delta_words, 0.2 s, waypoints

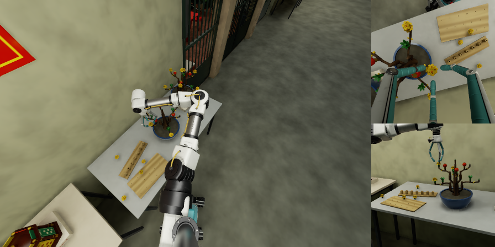R -284 896 563, 0 100 1, -99 0 -13, 47, tips 0 -30 200, 26 15 199, -26 15 200. Base. Head -83 58. Camera 1254, 0 85 53, 100 0 0

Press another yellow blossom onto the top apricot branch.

R left 13 up 15 near 26 tipaway 0 open 1t500499500i499499500m499500500 B500500500 E500500
